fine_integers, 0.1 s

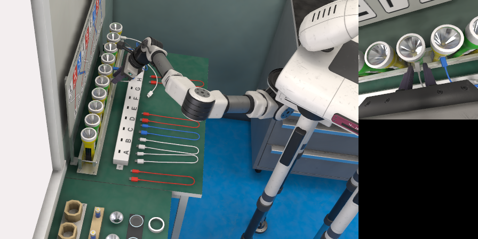R 848 161 908, 52 28 -81, 48 -88 0, 24. Base. Camera 23 1297 2285, 28 -60 -75, -84 -53 12
84805,16107,90781,-27660,-6988,-8961,2438,0,0,0

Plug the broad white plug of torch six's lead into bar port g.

84552,15985,91282,-27670,-6990,-8941,2438,10,9,2
